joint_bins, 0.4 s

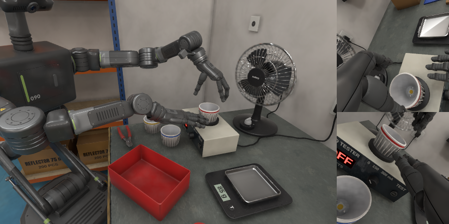R joints 89 0 -83 64 -124 40 -153, 633 189 91, 21 22 -95, 66 69 31, 30, tips 55 104 74, 27 145 95, 5 154 102, -18 145 97, -40 120 88. L joints 97 42 -63 68 64 -78 22, 683 325 210, 0 0 -100, -100 0 0, 96, tips 15 12 123, 21 -106 124, 4 -106 125, -13 -107 122, -28 -104 102. Torso joints 187. Camera 889 -369 512, -44 77 -47, 87 50 1

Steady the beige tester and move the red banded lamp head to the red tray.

127 124 128 121 130 125 124 80 129 127 128 128 128 128 128 128 128 128 128 128 128 128 128 131 128 121 125 132 133 128 255 128 128 128 128 128 128 128 128 128 128 128 128 128 128 128 128
